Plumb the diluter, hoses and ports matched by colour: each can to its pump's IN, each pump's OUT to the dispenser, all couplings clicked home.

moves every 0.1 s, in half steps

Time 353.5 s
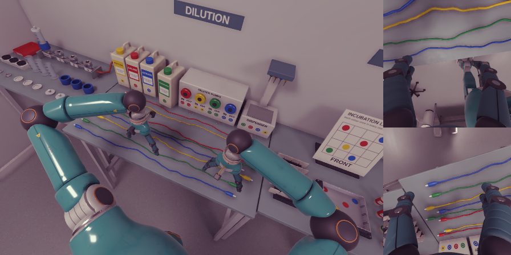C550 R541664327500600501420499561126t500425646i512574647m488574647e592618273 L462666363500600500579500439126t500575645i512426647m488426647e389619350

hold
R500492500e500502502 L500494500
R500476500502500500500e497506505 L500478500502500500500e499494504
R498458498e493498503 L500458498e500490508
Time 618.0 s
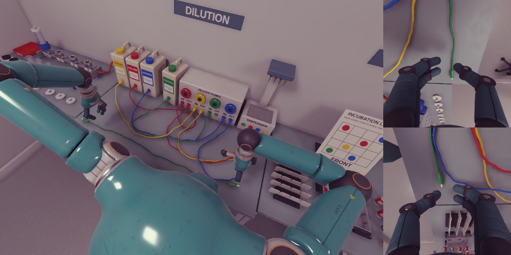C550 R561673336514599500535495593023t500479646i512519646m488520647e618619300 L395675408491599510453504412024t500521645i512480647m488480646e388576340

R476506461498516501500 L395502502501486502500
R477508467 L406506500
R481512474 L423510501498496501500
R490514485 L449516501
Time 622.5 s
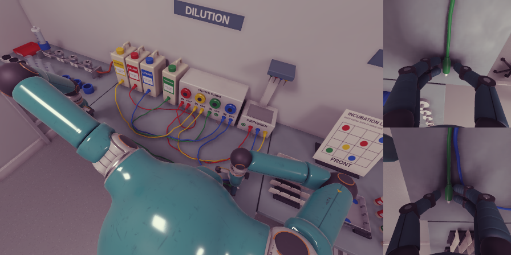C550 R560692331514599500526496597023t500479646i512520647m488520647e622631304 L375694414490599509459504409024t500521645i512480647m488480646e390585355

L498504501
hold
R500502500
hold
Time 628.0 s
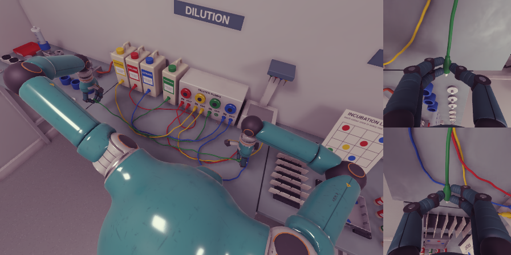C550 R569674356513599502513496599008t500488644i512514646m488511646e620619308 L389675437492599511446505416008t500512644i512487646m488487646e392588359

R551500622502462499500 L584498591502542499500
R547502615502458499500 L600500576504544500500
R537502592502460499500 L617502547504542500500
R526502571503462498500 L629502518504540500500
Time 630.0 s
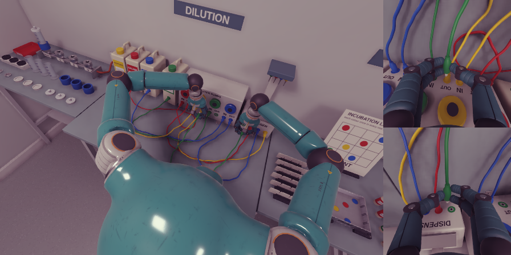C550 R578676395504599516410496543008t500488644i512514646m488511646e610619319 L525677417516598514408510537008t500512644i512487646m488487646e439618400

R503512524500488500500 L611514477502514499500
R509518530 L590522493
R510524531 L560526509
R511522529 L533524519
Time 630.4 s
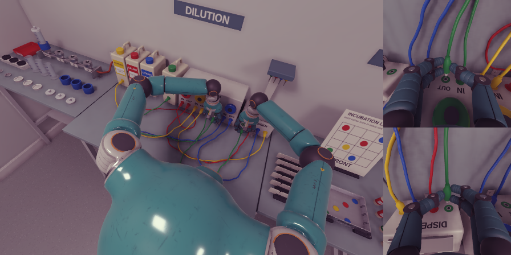C550 R580680401503599516408496540008t500488644i512514646m488511646e606621322 L543682417517598514409510541008t500512644i512487646m488487646e458623402

R507516519 L513516518
R504508510 L504510510
R502504503 L502504503
R501502502
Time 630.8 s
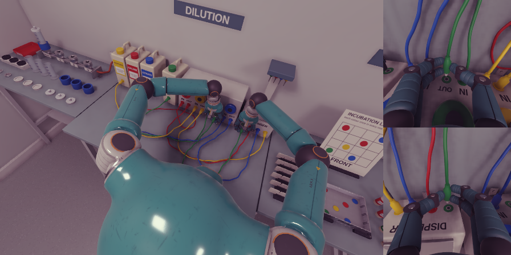C550 R581682403503599516408496540008t500488644i512514646m488511646e604623323 L544684418517598514409510541008t500512644i512487646m488487646e460624402

hold
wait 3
R500498500
hold
R500498500
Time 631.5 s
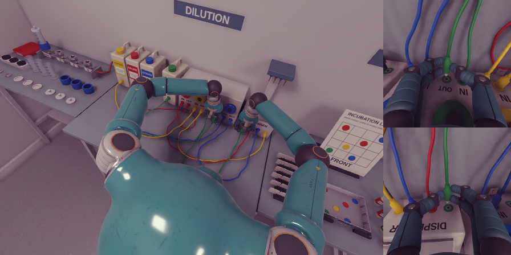C550 R581682404503599517408496540008t500488644i512514646m488511646e604623323 L544684418517598514409510541008t500512644i512487646m488487646e460624402

hold
hold
R503498505498494501500 L500502504498498501500
R505496511498490501500t500528484i500472485 L501502509
R505496516500492500500 L505502511500498500500
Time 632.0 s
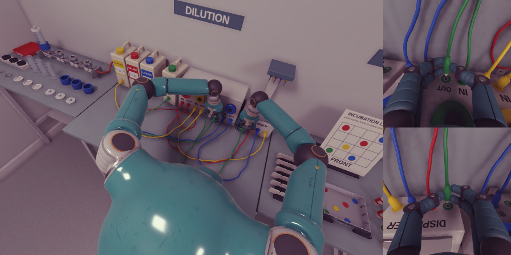C550 R582681405502599516407496536008t500488644i512514646m488511646e603622324 L544684420516598513409510540008t500512644i512487646m488487646e460624402

R505498516500496500500 L505500511i500527486m500525486
R506500513500498500500 L505502511500498500500
R505504511 L504504510
R504506510 L504506507
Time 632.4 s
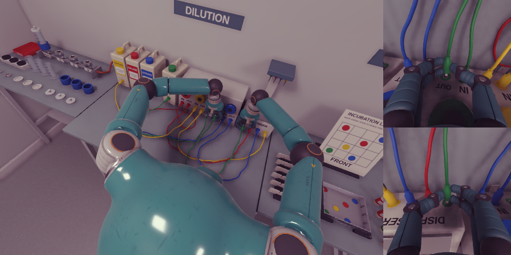C550 R583682408502599516406496535008t500488644i512514646m488511646e600622326 L545685422516598514408510539008t500512644i512487646m488488646e462625402

R503506508 L503506505
R503504505 L503502505
R502500503 L502500506
R502500503 L500498504
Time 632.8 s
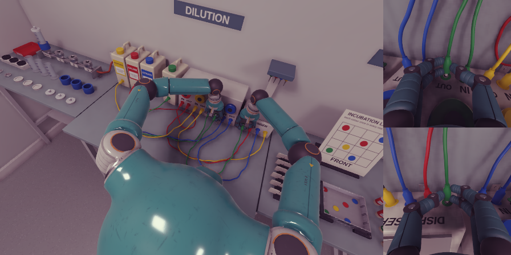C550 R583682409502599516406496535008t500488644i512514646m488511646e599623327 L546685423516598514408510539008t500512644i512487646m488488646e463625401

L502498503
R502500503
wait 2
R502500503
L502502503
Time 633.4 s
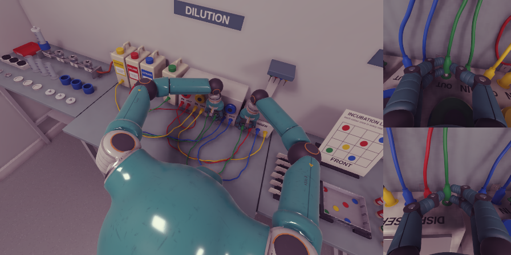C550 R583682409502599516406496535008t500488644i512514646m488511646e599623327 L546685423516598514408510539008t500512644i512487646m488488646e463625401

R502498503
L502502503
R503500505 L503500505
R503500505 L503500505
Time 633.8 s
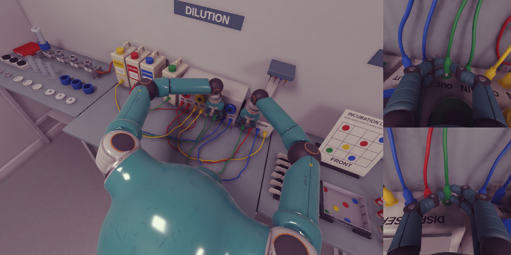C550 R583682409502599516406496535007t500488644i512514646m488511646e599623327 L546685424516598514408510539008t500512644i512487646m488488646e463625401

R504500507 L503498508
R505500508 L504498510
R506500510 L506498513
R507502512 L505496516
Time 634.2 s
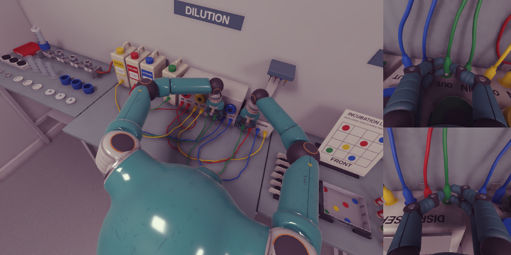C550 R584682409502599516406496535007t500488644i512514646m488511646e598623327 L546685424516598513408510539007t500512644i512487646m488488645e464625401

R510502512 L506496517
hold
hold
Lt500476487i500522488m500519490
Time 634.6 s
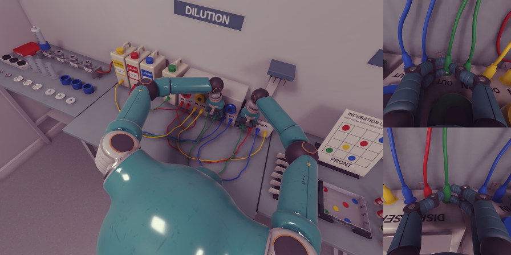C550 R584682410502599516406496534007t500488644i512514646m488511646e597623328 L547684425517598513409510539005t500512644i512489646m488490644e464625401

Lt500480490i500519490m500516492
Lt500484493i500516492m500513494
Lt500488495i500513494m500510496
Lt500491497i500509496m500507497
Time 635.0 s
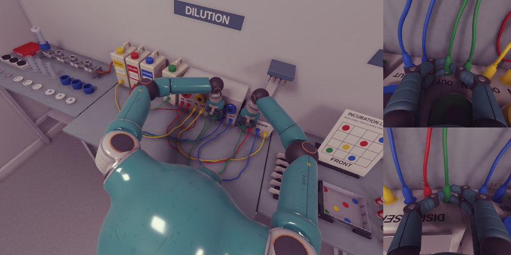C550 R584682410502599516406496534007t500488644i512514646m488511646e597623328 L547684425517598514409510540005t500512645i512489646m488490644e464625401

Rt500521489i500478489m500483492 Lt500495498i500506497m500504498
R505500504t500508497i500492497m500494498 L502500506t500498499i500502499m500501499e501492502
R502500499t500499500i500501500m500501500 L500500500t500500499i500499500m500499500
R501502497t500498500i500502500m500502500 L500502500t500501499i500498500m500498500
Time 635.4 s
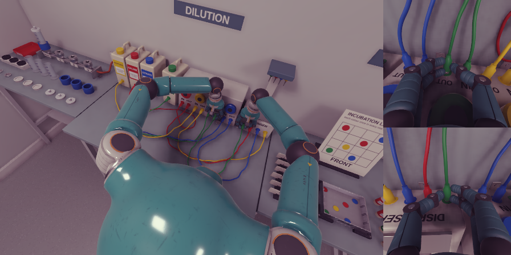C550 R584681410502599516406496535010t500486645i512515646m488512646e598623327 L546684425517598514409510539008t500514645i512488646m488490644e464624402

R501504497502502499500t500497500i500503500m500503500 L501504497500500500500t500503500i500497500m500497500
R497506495508506497500 L498506494504500500500t500503500i500497500m500496500
R494510490511508495500e529498482 L498510489506500498500
R495510489510508496500e524498482 L498508489506500498500t500502500m500497500
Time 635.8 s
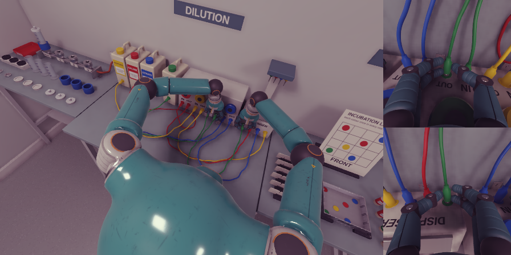C550 R583683409505598521408496538016t500483645i512517646m488515646e602623325 L546685424518597517409510540014t500517645i512485646m488486644e462625402

R495506492508506497500 L497506492503500498500m500499500
R497502495 L500502496m500501500
Rt500501499 Lt500499500
hold
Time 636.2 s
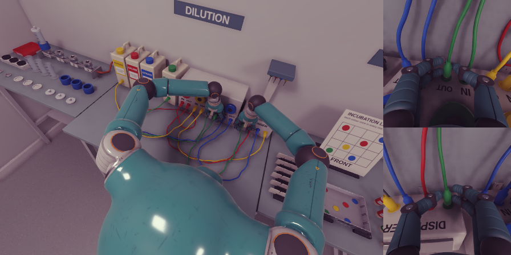C550 R583684408506597524409496540016t500483644i512518647m488515646e604623323 L546686423519597518409510540015t500518645i512485646m488486644e461625402

hold
R500502500t500498501i500495500m500501500 L499502498t500501500i500503500m500500502
R500504500498500501500
Ri500495500 L499502498502500499500i500503501m500501502
R498500501502500499500i500495500 Li500503501m500504501
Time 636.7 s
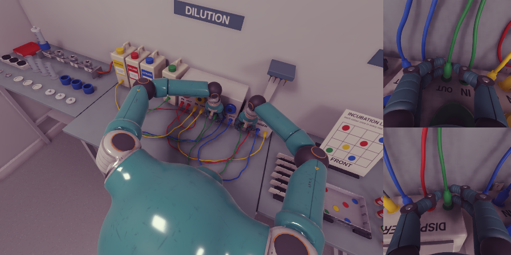C550 R583684408506597523409496540016t500482645i512513647m488516646e604623323 L546686422519596518409510540015t500519645i512487646m488485647e461625402

Ri500495500 Li500504500m500505500
Ri500495500 Li500505500m500501500
Ri500495500 Li500505500
Ri500495500 L501500502i500505500m500500499
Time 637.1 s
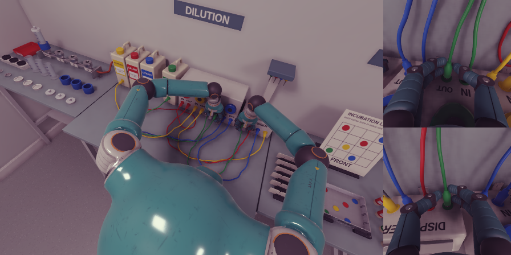C550 R583684408506597524408496540013t500482645i512508647m488516646e604623323 L546686422519596519409510540013t500519645i512492647m488486647e461625402

R503498501t500518493i500487494m500487495 L502498503t500492497i500506497m500509496
R504496502t500531483i500477487m500476489 L502498506t500475488i500518490m500523490
R507498507t500526487i500482490m500481492 L504498510t500466481i500524485m500529485
R509498514t500525486i500482490m500480491 L505498516t500465478i500526484m500531483
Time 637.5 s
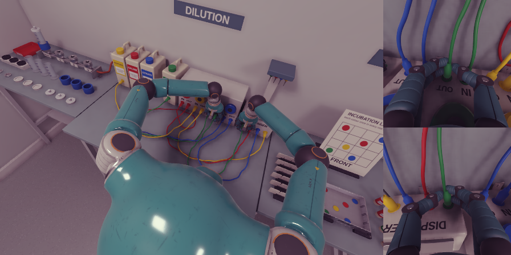C550 R583684408506597524408496540005t500486644i512503645m488513645e604623323 L546686422519596518409510540006t500515644i512497645m488488646e461625402

R512500519t500529483i500480489m500477490 L507498522t500463475i500528482m500534480
R515500524t500533479i500477486m500474487 L508498528t500461471i500530480m500537477
R519500526t500537475i500474484m500471485 L509498532
R520500528t500540471i500471481m500468482 L509498537
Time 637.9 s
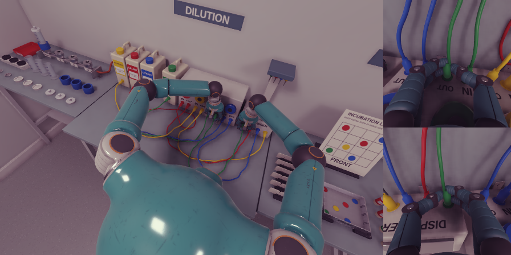C550 R583684408506597523408496540004t500487644i512501644m488513645e602624325 L547686423518597517409510540003t500513642i512497644m488488646e463626401

R520500528t500540469i500471480m500466480 L509498537t500463473
R518500524 L509498530m500538476
hold
hold
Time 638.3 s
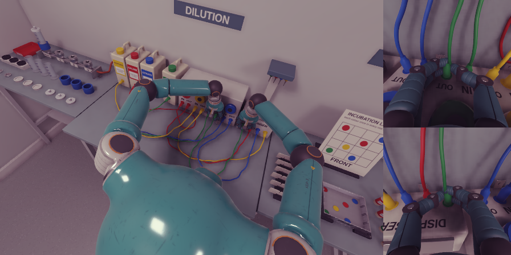C550 R584684409506597523408496540001t500488643i512499643m488513645e601624325 L547686424518597517409510541003t500513642i512498644m488488647e463626401

R511500514 L506498520
R504500507 L504498510
R498500501 L501500502
R495498496 L499500498
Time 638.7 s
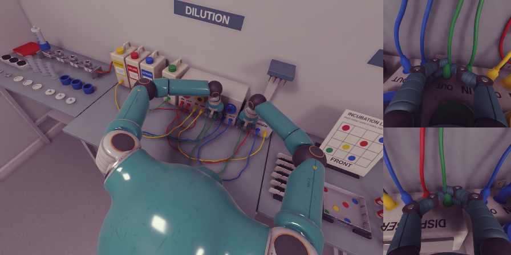C550 R584684409507597524408496540001t500488643i512499643m488513645e603624324 L546686424519597518409510540003t500513642i512498644m488487647e462625402

R495498496 L500500496
R495500496t500537472i500475483m500467482
hold
Rt500539470i500474481m500466480
hold
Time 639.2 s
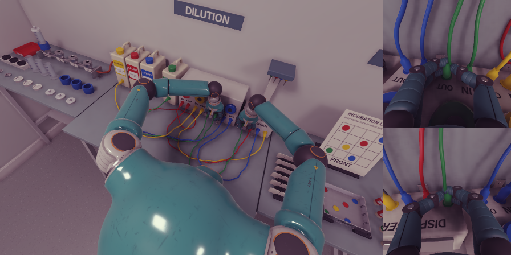C550 R584684409507597524409496540001t500488643i512499643m488513645e603623324 L546686424519596519409510540003t500513642i512498644m488488647e461625402

hold
R496498498t500536474i500478485m500469483 Lt500466477i500526483m500535479
Rt500521489i500494495m500482493 L499498498t500480490i500510493m500520490
R494500499t500500499i500513503m500499500 L500498500t500500501i500490501m500500498
R496498498t500492502i500520504m500506502 Lt500508503i500484502m500493500
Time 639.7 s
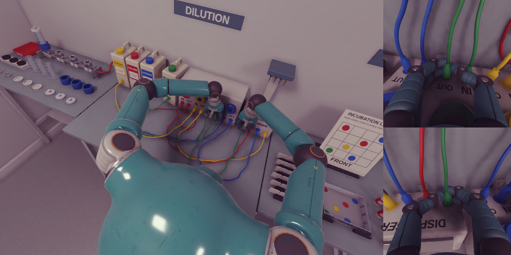C550 R583684409507597524409496540004t500487643i512503644m488514646e603624324 L546686424519596519409510540007t500514643i512493645m488486647e461625401

R494496494t500491502i500519503m500506501 L498496494t500508503i500485502m500493499
R494490490t500491502i500514501m500506501 L495492489t500508503m500494500
R493480478t500497501i500505500m500503500 L490478480t500506502i500496501m500497500
R489466464i500499500m500501500 L482464468t500501500i500500501m500500501
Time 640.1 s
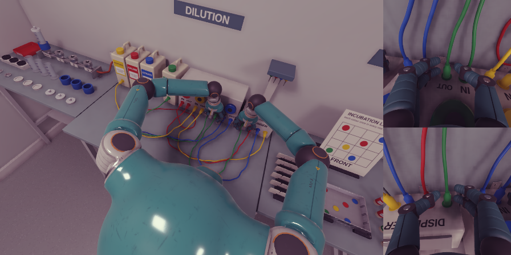C550 R582682407506597524408496540026t500478646i512522647m488520647e605623323 L545684421519596519409510540026t500522646i512479647m488480646e460624402

R489452445t500501500i500498500m500499500 L469450455t500498499i500501500m500501500
R489444426e549464457 L455442443m500501500e453462501
R495442413i500499500e555460449 L442440438e442458499
R501446407 L432446437e436462496
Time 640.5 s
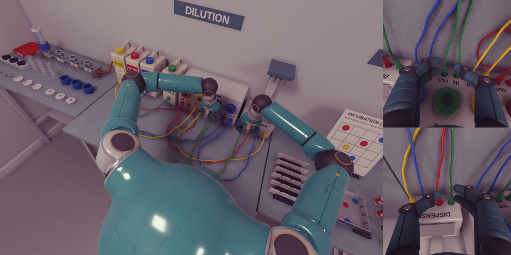C550 R580670392507597525408496540024t500479646i512520647m488520647e615615314 L536672410520596519409510540024t500521645i512480647m488480647e450617402

R505456414 L433460443e438470492
R506462427 L442466454
R505472447 L455474467
R503486463 L469486477
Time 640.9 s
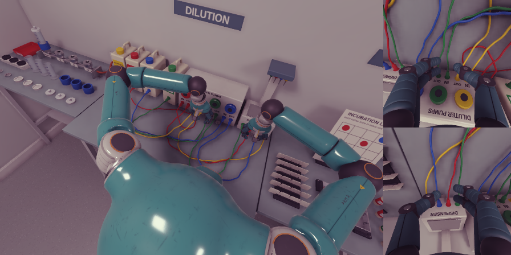C550 R581662376507597525408496540024t500479646i512519647m488519647e624611303 L523665400519596519409510540023t500521645i512480647m488480647e438611400

R503492482 L486492490
L496498498
hold
hold
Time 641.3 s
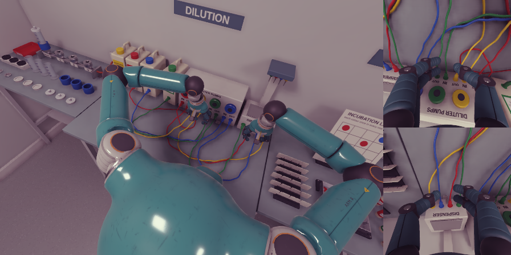C550 R581661374507597524408496540024t500479646i512519647m488519647e625610302 L522664399519596519409510540023t500521645i512480647m488480647e437611399

E502500
E519500
E548500
E581500
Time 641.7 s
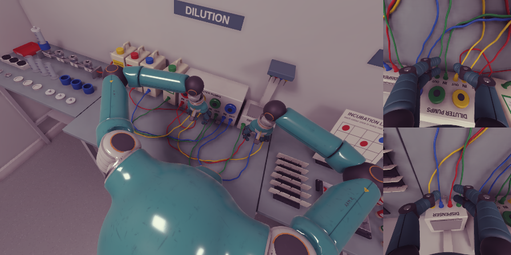C550 R581661374507597524408496540024t500479646i512519647m488519647e625610302 L522664399519596519409510540023t500521645i512480647m488480647e437611399

E603500
E607500
E590500
E557500
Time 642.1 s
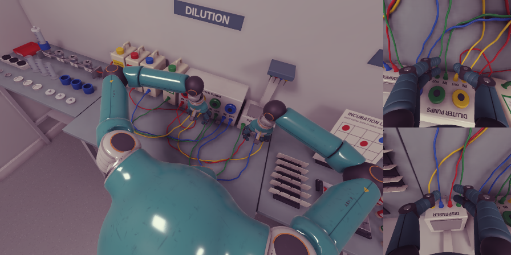C550 R581661374507597524408496540024t500479646i512519647m488519647e625610302 L522664399519596519409510540023t500521645i512480647m488480647e437611399

hold
hold
hold
hold
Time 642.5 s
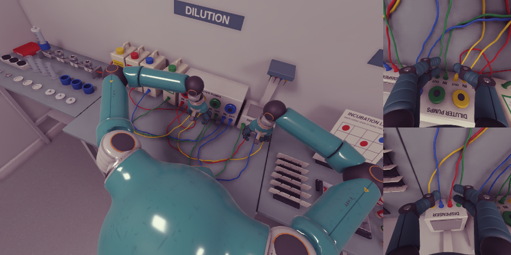C550 R581661374507597524408496540024t500479646i512519647m488519647e625610302 L522664399519596519409510540023t500521645i512480647m488480647e437611399

hold
hold
hold
hold
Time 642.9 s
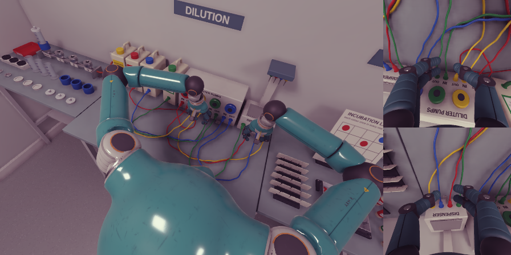C550 R581661374507597524408496540024t500479646i512519647m488519647e625610302 L522664399519596519409510540023t500521645i512480647m488480647e437611399

hold
hold
hold
hold
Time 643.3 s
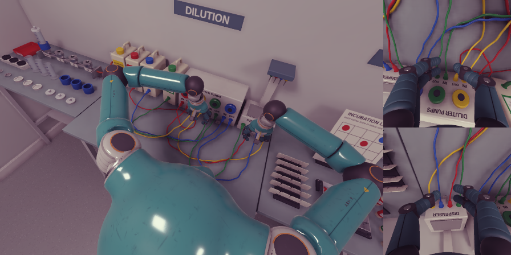C550 R581661374507597524408496540024t500479646i512519647m488519647e625610302 L522664399519596519409510540023t500521645i512480647m488480647e437611399

done
